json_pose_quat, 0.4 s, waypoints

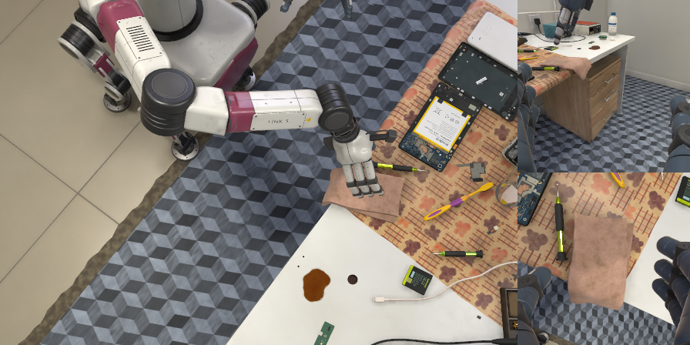R 785 -177 125, 47 8 -88, 50 -84 19, 101, tips 0 -61 145, 23 57 146, 0 57 146, -23 57 146. L 462 80 132, 52 -85 -7, -85 -52 -6, 126, tips 0 76 145, 23 -74 147, 0 -74 147, -23 -74 147. Camera 937 -771 1689, -20 27 -94, 80 60 -1
{"right": {"position": [0.785, -0.177, 0.125], "rotation": [0.031, 0.928, 0.279, 0.244], "gripper": 0.101, "thumb": [0.000, -0.061, 0.145], "index": [0.023, 0.057, 0.146], "middle": [0.000, 0.057, 0.146], "ring": [-0.023, 0.057, 0.146]}, "left": {"position": [0.462, 0.080, 0.132], "rotation": [0.314, 0.627, -0.377, 0.605], "gripper": 0.126, "thumb": [0.000, 0.076, 0.145], "index": [0.023, -0.074, 0.147], "middle": [0.000, -0.074, 0.147], "ring": [-0.023, -0.074, 0.147]}}

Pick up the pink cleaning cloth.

{"right": {"position": [0.800, -0.175, 0.097], "rotation": [0.031, 0.928, 0.278, 0.245], "gripper": 0.073, "thumb": [0.000, -0.051, 0.144], "index": [0.023, 0.038, 0.147], "middle": [0.000, 0.038, 0.147], "ring": [-0.023, 0.038, 0.147]}, "left": {"position": [0.462, 0.080, 0.131], "rotation": [0.315, 0.627, -0.377, 0.605]}}
